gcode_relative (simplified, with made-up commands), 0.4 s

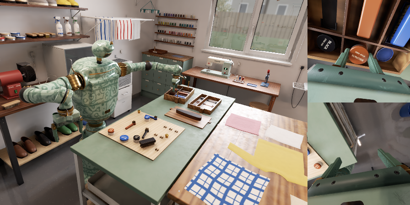R 432 -527 174, 1 0 -100, -21 -98 0, 110. L 402 683 60, 0 0 -100, 14 -99 0, 54. Base. Camera 1200 -996 757, -48 77 -42, 83 55 7

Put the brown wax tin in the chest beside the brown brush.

T2 G91 G1 X0.4 Y0.2 Z-22.4 A0.0 B0.0 C0.0 S45.9
